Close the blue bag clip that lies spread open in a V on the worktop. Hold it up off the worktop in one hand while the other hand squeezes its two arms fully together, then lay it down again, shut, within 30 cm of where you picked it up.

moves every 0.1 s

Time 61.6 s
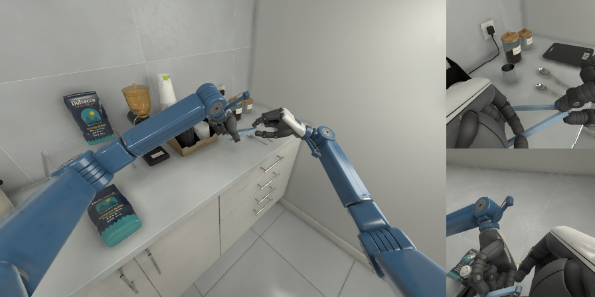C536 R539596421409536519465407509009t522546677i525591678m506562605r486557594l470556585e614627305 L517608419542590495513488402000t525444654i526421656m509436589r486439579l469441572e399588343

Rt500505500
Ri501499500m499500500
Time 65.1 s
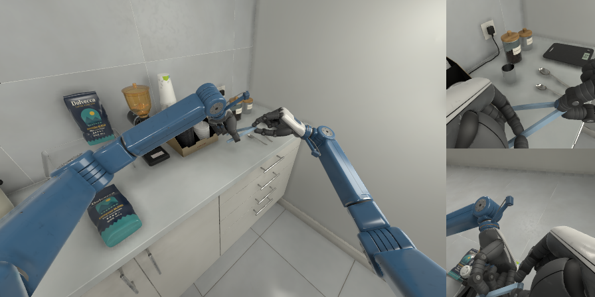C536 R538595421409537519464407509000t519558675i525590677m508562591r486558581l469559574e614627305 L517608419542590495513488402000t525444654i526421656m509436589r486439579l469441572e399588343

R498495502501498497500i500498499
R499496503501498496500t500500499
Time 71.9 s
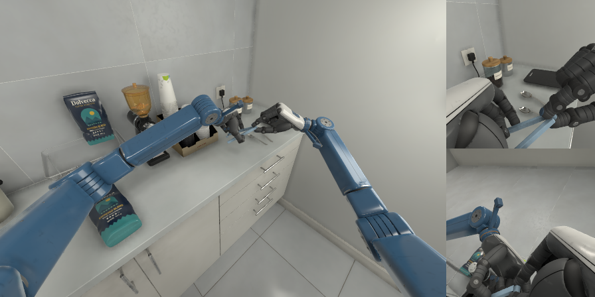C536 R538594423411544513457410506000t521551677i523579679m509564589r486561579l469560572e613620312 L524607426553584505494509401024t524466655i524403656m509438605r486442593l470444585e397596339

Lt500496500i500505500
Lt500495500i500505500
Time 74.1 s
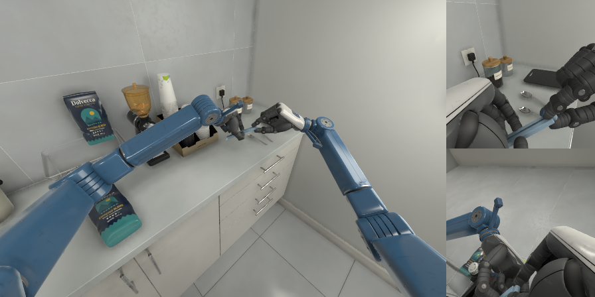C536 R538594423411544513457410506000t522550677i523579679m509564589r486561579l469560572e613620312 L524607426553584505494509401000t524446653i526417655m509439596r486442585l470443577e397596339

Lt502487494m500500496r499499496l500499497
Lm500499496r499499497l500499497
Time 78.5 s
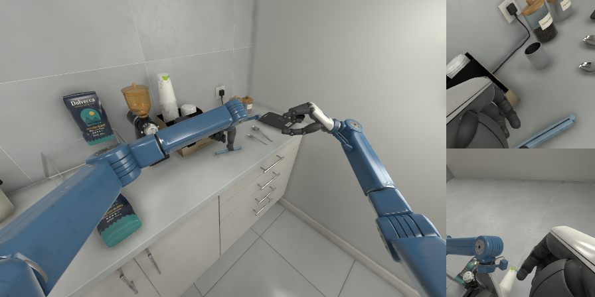C536 R567591420408537512463407505023t521535676i521598678m509562605r486557594l470556584e623615308 L503629437500600501539501408020t524462655i524404657m509438604r486442590l470446582e418584348

L473465480r500500503
L475468482l500499502
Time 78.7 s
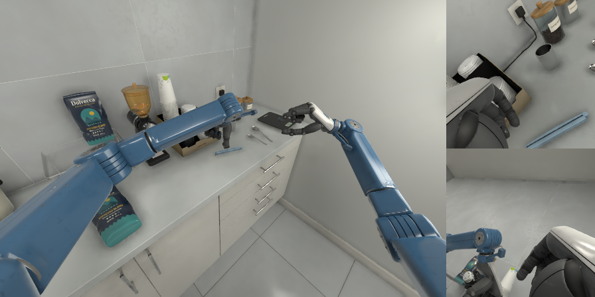C536 R567591420408537512463407505023t521535676i521598678m509562605r486557594l470556584e623615308 L498622433500600502539502408025t523466655i523401656m509439605r486442592l470445583e411583347

L481475486r500501502
L487483490r500501501
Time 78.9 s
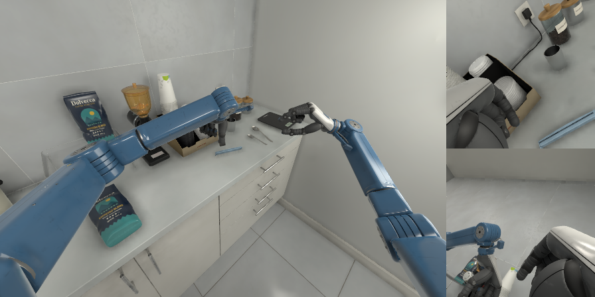C536 R567591420408537512463407505023t521535676i521598678m509562605r486557594l470556584e623615309 L494616430501600502539501408026t523467654i523400656m509438605r486442593l470445584e407581347

L494492495
L498497498
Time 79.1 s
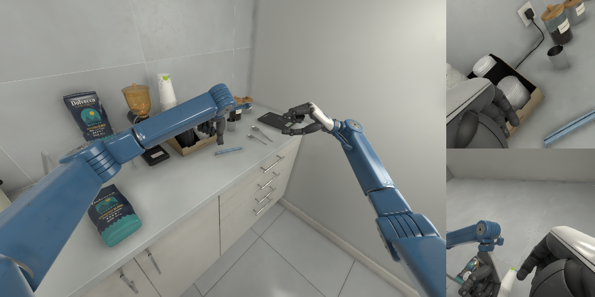C536 R567591420408537512463407505023t521535676i521598678m509562605r486557594l470556584e623615309 L492614429500600501539501408026t523467654i523400656m509438605r486443594l470445584e406581347

hold
hold
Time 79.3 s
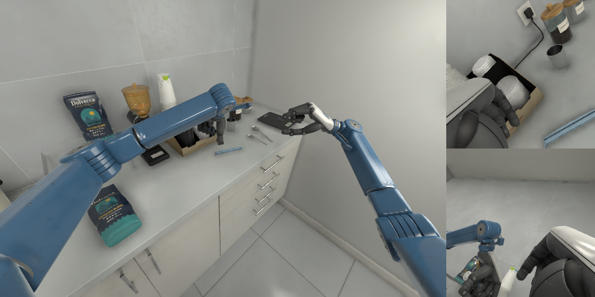C536 R567591420408537512463407505023t521535676i521598678m509562605r486557594l470556584e623615309 L492614429500600500539500408026t523467654i523400656m509438605r486443594l470445584e406580347

hold
hold
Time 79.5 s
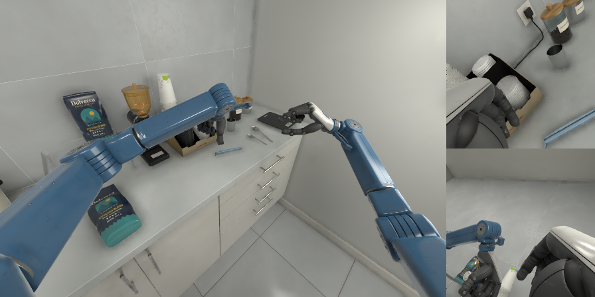C536 R567591420408537512463407505023t521535676i521598678m509562605r486557594l470556584e623615308 L492614429500600500539500408026t523467654i523400656m509438605r486443594l470445584e406580347

hold
hold
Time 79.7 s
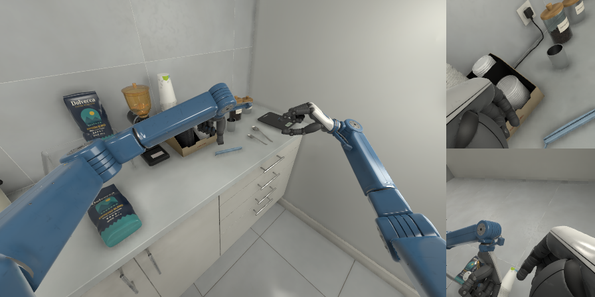C536 R567591420408537512463407505023t521535676i521598678m509562605r486557594l470556584e623615309 L492614429500600500539500408026t523467654i523400656m509438605r486443594l470445584e406580347

L499499499
hold
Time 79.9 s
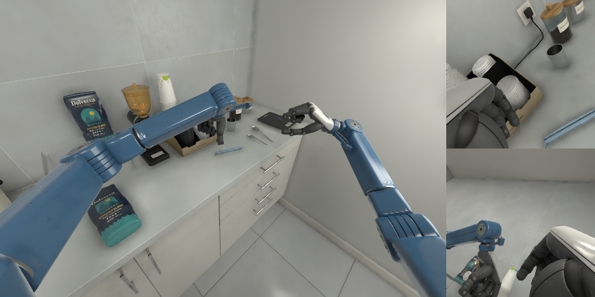C536 R567591420408537512463407505023t521535676i521598678m509562605r486557594l470556584e623615308 L492614429500600500539500408026t523467654i523400656m509438605r486443594l470445584e406580347

hold
hold
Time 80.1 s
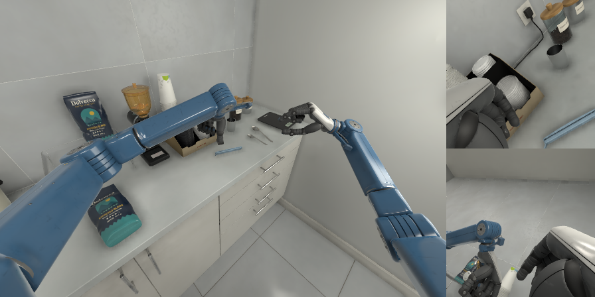C536 R567591420408537512463407505023t521535676i521598678m509562605r486557594l470556584e623615308 L492614429500600500539500408026t523467654i523400656m509438605r486443594l470445584e406580347

done
